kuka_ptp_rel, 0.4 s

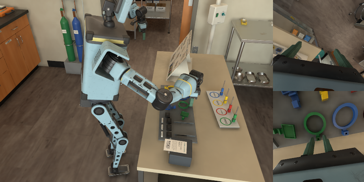R joints 68 41 -59 85 64 -95 54, 514 -292 33, -1 -1 -100, 31 95 -2, 29. L joints 138 79 -113 130 91 -102 52, 336 401 245, 8 22 -97, -6 97 21, 110. Torso joints 498. Base. Camera -61 -1327 992, 16 78 -60, 98 -20 -1

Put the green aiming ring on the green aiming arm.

R: PTP_REL {A1 -0.74, A2 -0.35, A3 -0.23, A4 -0.74, A5 -0.61, A6 1.01, A7 -0.31}
